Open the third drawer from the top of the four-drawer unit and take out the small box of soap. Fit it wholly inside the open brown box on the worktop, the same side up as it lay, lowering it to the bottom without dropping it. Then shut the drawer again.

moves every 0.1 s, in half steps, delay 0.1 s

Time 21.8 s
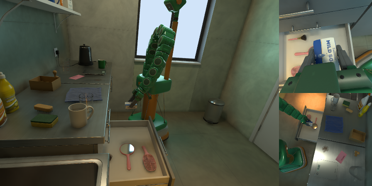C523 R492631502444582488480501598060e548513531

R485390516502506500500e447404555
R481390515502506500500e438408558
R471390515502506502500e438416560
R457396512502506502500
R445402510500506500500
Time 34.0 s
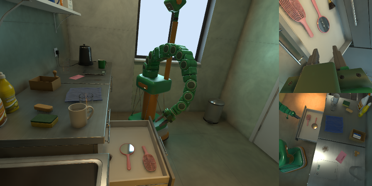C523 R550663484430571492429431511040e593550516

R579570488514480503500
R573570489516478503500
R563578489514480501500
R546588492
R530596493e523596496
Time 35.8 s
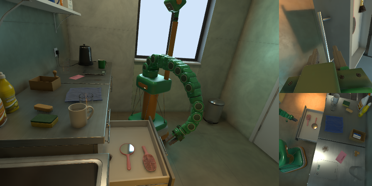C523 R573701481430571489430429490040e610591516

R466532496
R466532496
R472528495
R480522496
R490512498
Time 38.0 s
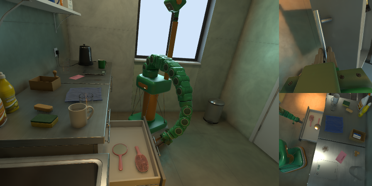C523 R547709477430571489430429490012e592598509

R399502483
R395502483
R395502483
R395502483
R397502483
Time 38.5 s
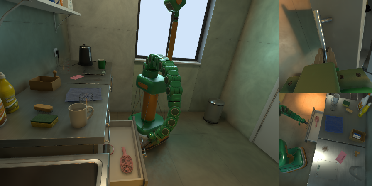C523 R524709473430571488430429489012e571597503

R397502483e421508487
R397502483
R397502483
R397502483
R401502484
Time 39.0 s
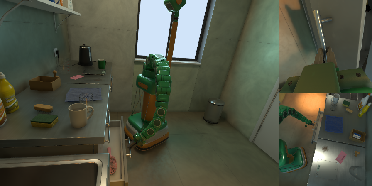C523 R494709469430571489430429490012e549598500

R408502483
R415502484
R423502486
R437502488
R449502490
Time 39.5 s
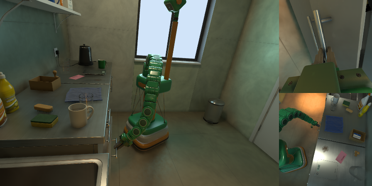C523 R472709466430571489430429490012e529600499

R459502490
R467502492
R477502494
R496502497
R494502497
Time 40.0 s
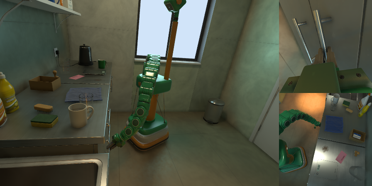C523 R458710464430570489431429490012e521602499

hold
hold
R500500500
hold
hold
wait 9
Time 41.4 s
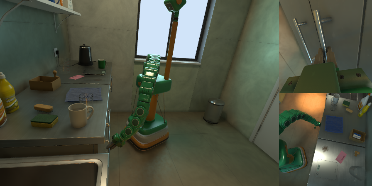C523 R458710464430571489430429490012e520601499

hold
R500500500500500500520
hold
hold
hold
R502496500
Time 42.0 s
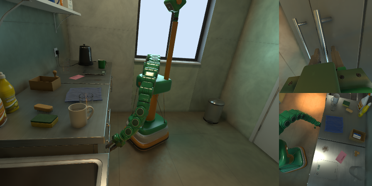C523 R458710464430571489430429490032e520602499

R510486500
R522474500
R538460505
R549452509
R551446508
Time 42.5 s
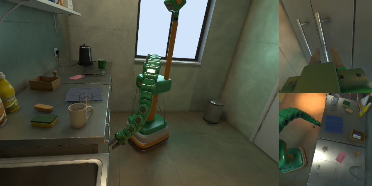C523 R465703464430571489430429490032e524595499

R548448507
R539460509
R529470505
R514484501
hold
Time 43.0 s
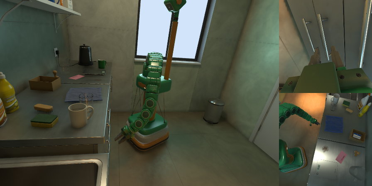C523 R475692466430571489430429490032e531582499

R500502502
hold
hold
hold
hold
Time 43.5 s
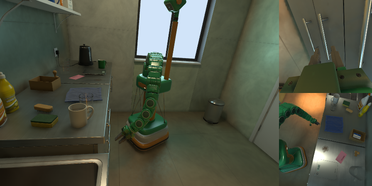C523 R475692466430571489430429490032e532582499

hold
hold
hold
hold
hold
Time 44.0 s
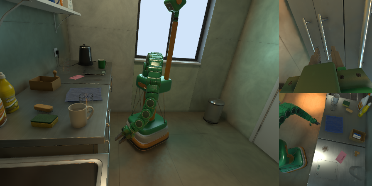C523 R475692466430571489430429490032e532582499

done
